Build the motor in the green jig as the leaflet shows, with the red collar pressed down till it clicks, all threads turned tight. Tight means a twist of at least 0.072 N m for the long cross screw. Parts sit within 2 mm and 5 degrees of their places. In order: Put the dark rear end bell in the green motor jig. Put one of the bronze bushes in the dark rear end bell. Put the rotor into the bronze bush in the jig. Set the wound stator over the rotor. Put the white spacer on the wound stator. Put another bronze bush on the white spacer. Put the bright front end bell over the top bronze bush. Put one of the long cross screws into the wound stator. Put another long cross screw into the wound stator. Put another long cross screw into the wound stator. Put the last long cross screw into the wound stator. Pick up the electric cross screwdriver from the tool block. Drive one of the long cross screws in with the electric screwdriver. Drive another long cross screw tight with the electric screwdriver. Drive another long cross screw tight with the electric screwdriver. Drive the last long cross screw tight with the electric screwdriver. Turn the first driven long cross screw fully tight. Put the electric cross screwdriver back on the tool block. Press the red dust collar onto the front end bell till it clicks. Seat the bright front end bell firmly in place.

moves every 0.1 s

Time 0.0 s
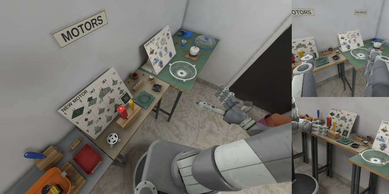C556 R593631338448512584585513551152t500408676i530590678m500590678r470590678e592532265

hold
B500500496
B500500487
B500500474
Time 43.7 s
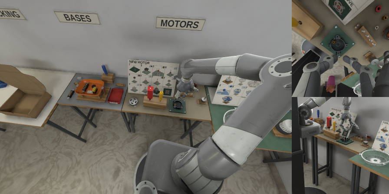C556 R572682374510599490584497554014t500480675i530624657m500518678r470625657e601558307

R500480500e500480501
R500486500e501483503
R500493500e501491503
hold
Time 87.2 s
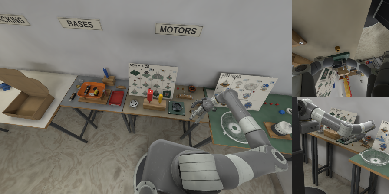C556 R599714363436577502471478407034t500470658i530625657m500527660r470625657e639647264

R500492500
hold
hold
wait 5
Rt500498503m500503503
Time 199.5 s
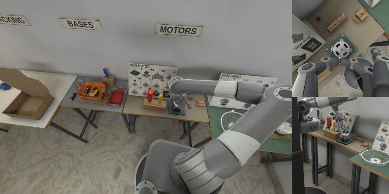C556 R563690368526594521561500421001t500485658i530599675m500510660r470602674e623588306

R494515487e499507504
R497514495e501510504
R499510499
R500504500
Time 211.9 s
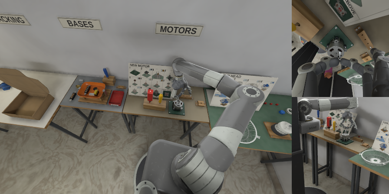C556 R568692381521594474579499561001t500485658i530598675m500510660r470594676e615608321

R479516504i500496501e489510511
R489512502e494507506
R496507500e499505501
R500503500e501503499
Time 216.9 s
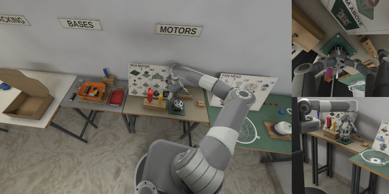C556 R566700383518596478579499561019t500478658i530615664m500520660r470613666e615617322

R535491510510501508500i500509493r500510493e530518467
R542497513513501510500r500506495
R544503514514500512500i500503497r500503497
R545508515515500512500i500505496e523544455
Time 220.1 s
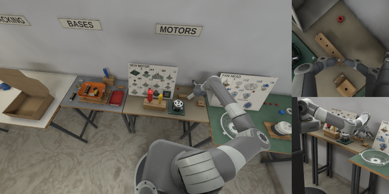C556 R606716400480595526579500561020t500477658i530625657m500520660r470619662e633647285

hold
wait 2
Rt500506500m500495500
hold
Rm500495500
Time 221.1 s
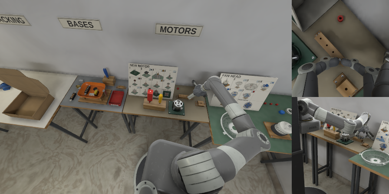C556 R606716400480595526579500561003t500485659i530625657m500511660r470619662e633648284

Rt500505499m500499500
Rt500501498i500499501m500497498r500505495
Rt500502498i500494505m500495497r500502498
R500499500i500493506r500501500
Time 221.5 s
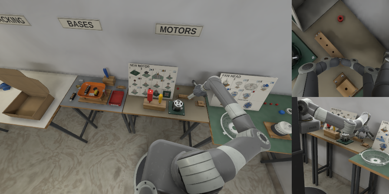C556 R606716400480595526580500561002t500486658i530623658m500511660r470618663e633648284

R500496500t500504498i500492506m500493497r500499501
R500491500i500492506m500493496r500498501
R500486500t500505497i500492506m500492496r500496503
R499482500i500492505m500491495r500494504
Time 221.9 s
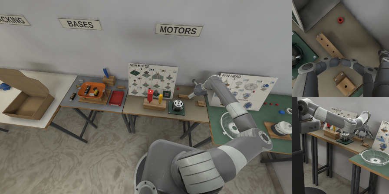C556 R606712400480595526580500561001t500486658i530613666m500510660r470616665e634645284

R498480498t500506497i500492505m500490495r500492505
R497480493t500507496i500492505m500490494r500492505e505489495
R494481484i500492505r500492505e506493488
R489483474i500492505r500492505e508493480
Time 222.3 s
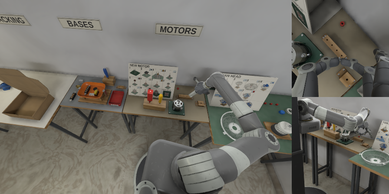C556 R604704396480595526580500561001t500486658i530604672m500510660r470607670e637640281

R485486465i500493503r500492504e509494473
R479489460e509494469
R474490459499499500500i500497501r500495502e508493470
R469491462i500498501r500495502e506492477
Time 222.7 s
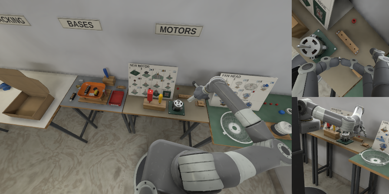C556 R595698380481595526579499561001t500486658i530596675m500510660r470598675e640638268

R465491466e505491482
R465493472e503492490
R470496478e502495494
R478499484
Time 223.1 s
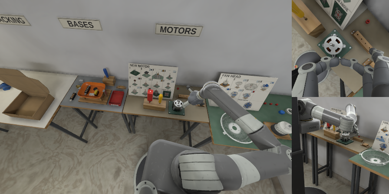C556 R581695367481595526579499561001t500486658i530595676m500510660r470595676e642635263

R487501491
R494502496
hold
hold
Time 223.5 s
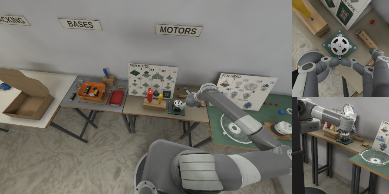C556 R578696364480595525579500561001t500486658i530595676m500510660r470595676e642634262

hold
hold
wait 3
R500501499501500501500
R499503499502500501500
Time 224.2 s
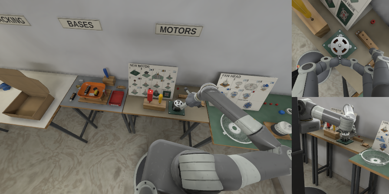C556 R578696364480595526579500561001t500486658i530595676m500510660r470595676e642635262

R499504499502500501500
R499504499
R500505500
R500505500
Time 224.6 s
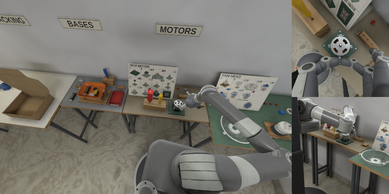C556 R577698364479594527579500561001t500486658i530595676m500510660r470595676e642637260

R500504500
R500504500
R501504500
R501504500
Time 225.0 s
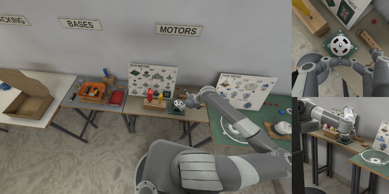C556 R577700364479594527579500561001t500486658i530595676m500510660r470595676e641639260

R500504500e499507498
R500504500
R500503500
R500502500
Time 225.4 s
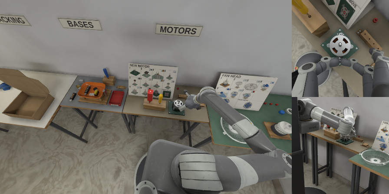C556 R577701364479594527579500561001t500486658i530595676m500510660r470595676e641641259

R500502500
R500502499
R499503499
R499503500
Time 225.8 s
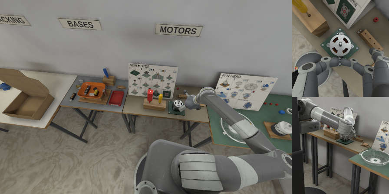C556 R577702364479594527579500561001t500486658i530595676m500510660r470595676e641641259

hold
R500502500
R500503500
R501504500
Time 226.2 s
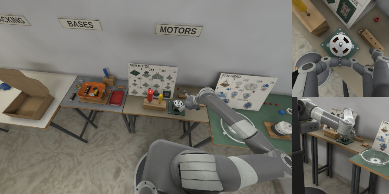C556 R577703364479594527579500561001t500486658i530595676m500510660r470595676e641642259

R500505500
R500505500
R500505500
R500505500
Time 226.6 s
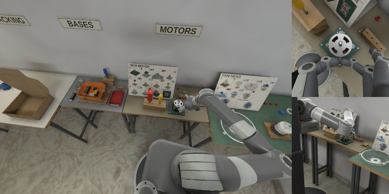C556 R577706364479594527579500561001t500486658i530595676m500510660r470595676e640643259

R500505500e498508498
R500505500
R500505500
R500505499
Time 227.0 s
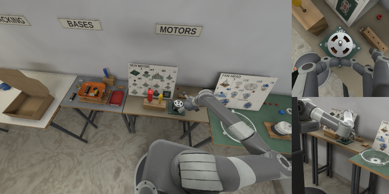C556 R578708364479594527579500561001t500486658i530595676m500510660r470595676e639646259

R500504499
hold
hold
hold
R500499500t500503498m500494497
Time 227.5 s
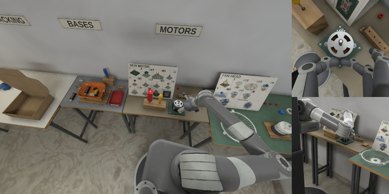C556 R578709364479594527579500561001t500486658i530595676m500510660r470595676e639646258

R500498500t500500499m500499500
Rt500498500m500502500
R499498500t500497500m500503500
R499496500t500496500m500505500
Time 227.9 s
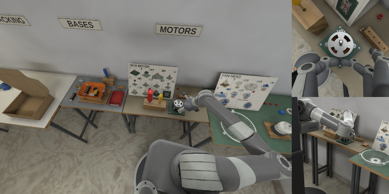C556 R577708364479594527579500561005t500484658i530595676m500512660r470595676e640646258

R500493500t500493500i500514492m500509500r500514493
R500488500i500517491r500517491
R500483500t500496500i500517490r500517490e503491501
R500476500i500515490r500516489e503487503
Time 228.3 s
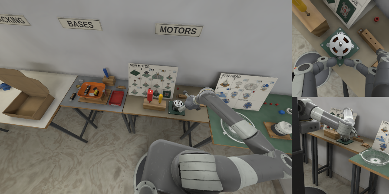C556 R577702364479594527579500561019t500478658i530612667m500520660r470612667e641642259

R500470500i500513490r500513490e505479503
R500469500r500509492e505477503
R500472500i500505495r500505496e504479502
R500479500
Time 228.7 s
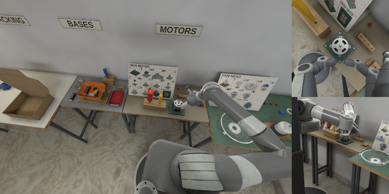C556 R578689364479594528579500561020t500477658i530623658m500520660r470625657e642633260

R500486500r500501499
Ri500501499
R500498500r500500499
hold
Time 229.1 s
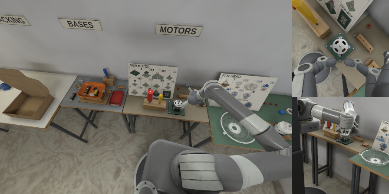C556 R577686364479594527579500561020t500477658i530624657m500520660r470620661e643629261

Rr500503497
Rr500503497
Rr500503497
Rr500503497
Rr500506495
hold
Rr500507493
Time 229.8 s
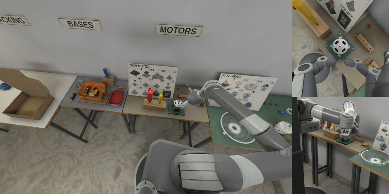C556 R578686364479594527579500561020t500477658i530624657m500520660r470622660e643629261

R499500501r500503497
R497501503499500499500r500502498
R495502507497500497500
R491504513493500495500r500504496
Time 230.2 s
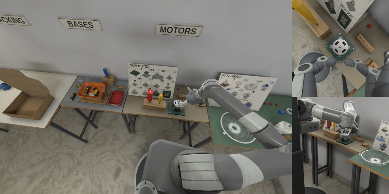C556 R576687365481595525579500561020t500477658i530624657m500520660r470622660e643627265

R487505518490500493500e491475553
R483506522488500491500
R480507525487500490500r500503497
R481509525487500489500
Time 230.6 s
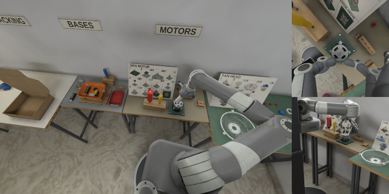C556 R570690374493599508579501561020t500477658i530624657m500520660r470621660e636614292

R483511522487500488500e463477563
R487516517486500489500r500503497e461487556
R490520512487500489500e462492547
R494522507488500490500e466499538
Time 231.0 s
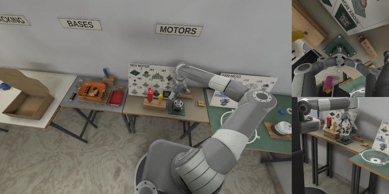C556 R564697381510599486579500561020t500477658i530624657m500520660r470620661e619606317

R498521503490500491500r500503497
R500516501493500494500
R500510500496500496500
R500505499r500503497
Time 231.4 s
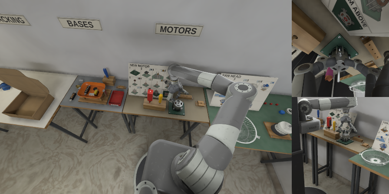C556 R564704382519595475580500561020t500477658i530624657m500520660r470619662e609608326

hold
Rr500503497
Rr500507494
hold
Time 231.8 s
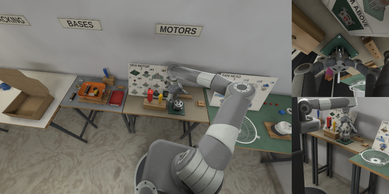C556 R564704382520595475580500561020t500477658i530624657m500520660r470618663e609608327

Rr500508493
Rr500503497
hold
hold
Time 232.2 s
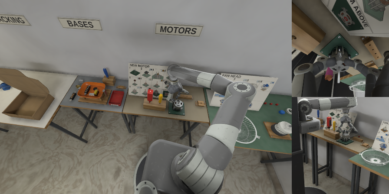C556 R564704382520595475580500561020t500477658i530624657m500520660r470625657e609608326

R500501500
R500503500
R500506500499499500500
R500507500
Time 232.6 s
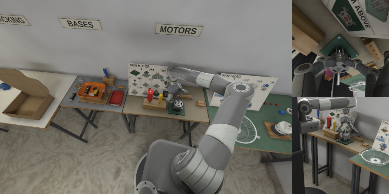C556 R564706382520594474579500561020t500477658i530624657m500520660r470625657e609609327

R500507500
R500506500
R500504500
R500502500
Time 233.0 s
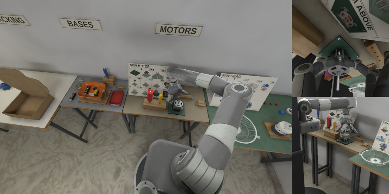C556 R564708382520594474579500561020t500477658i530624657m500520660r470625657e609610327

hold
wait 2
Rt500505500m500494500
R500500499
Rt500505500m500494500
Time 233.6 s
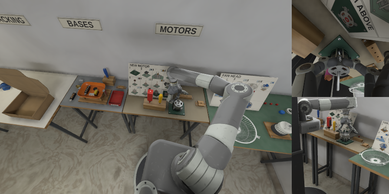C556 R564708382520595474579500561011t500481658i530624657m500515661r470625657e609610327

Rt500504500
Rt500504500
Rt500500499i500500501m500497499r500499501
Rt500502498i500498502m500494497r500495504
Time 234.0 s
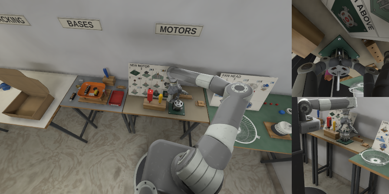C556 R564708382520595474579500561005t500484658i530625657m500512660r470624657e609610327

Rt500501499i500500501m500498499r500500501
Rm500501500r500501499
Rm500503501
hold
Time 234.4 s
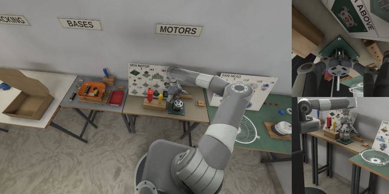C556 R564708382520595474579500561004t500484657i530625657m500512659r470624657e609610327

hold
Rt500501500
R499500499
hold
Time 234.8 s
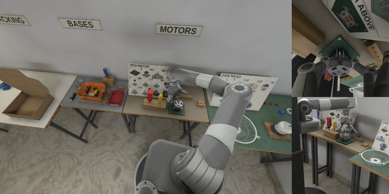C556 R564708382520595474579500561004t500485657i530625657m500513660r470624657e609610327

hold
hold
hold
hold
hold
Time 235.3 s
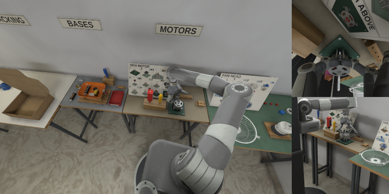C556 R564708382520595474579500561004t500485657i530625657m500513660r470624657e609610327

hold
hold
hold
R499500499
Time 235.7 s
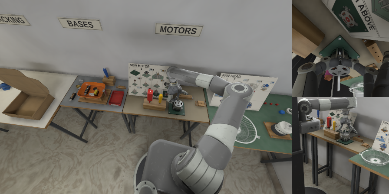C556 R564708382520595474579500561004t500485657i530625657m500513660r470624657e609610327

hold
hold
hold
hold
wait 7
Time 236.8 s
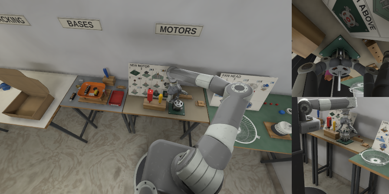C556 R564708381520595474579500561004t500485657i530625657m500513660r470624657e609610327

R500496499t500492500m500507500
R500492499e502497498
R500485499e503495497
R500480499501499501500e505488494
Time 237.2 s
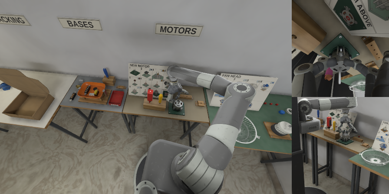C556 R563704381520595475579500561018t500478657i530625657m500519660r470624657e610609326

R501475496503497503500e512484487
R503472493505495506500e520486479
R505472489507492508500e528491470
R506473487509491510500e533499463
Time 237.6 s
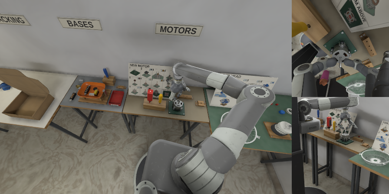C556 R565692378512598485572501569019t500478657i530625657m500519660r470624657e618603317

R506474486509490511500e534506459
R506475485509490511500e531510458
R506478487509491510500e527513459
R505481489508492508500e520513466
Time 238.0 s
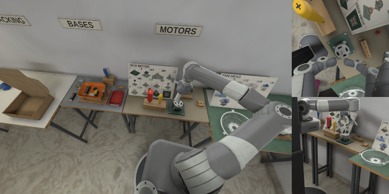C556 R567681372498600501561500579019t500478657i530625657m500519660r470624657e632607299

R503487492505495506500
R502492496503497504500
R501497498
hold
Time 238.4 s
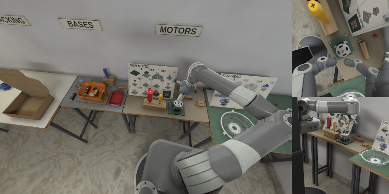C556 R568678370493600505558500582019t500478657i530625657m500519660r470624657e636610291

hold
hold
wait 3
Rt500497503i500499501m500503503r500499501
Rt500483515i500491508m500518514r500491508
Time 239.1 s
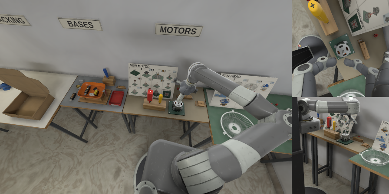C556 R568678370493600505558500582020t500477658i530624657m500520660r470624657e636610291

Rt500460522i500479515m500543521r500479515
Rt500444517i500472518m500557515r500471518
Rt500447504m500550503r500475513
Rt500468498i500485507
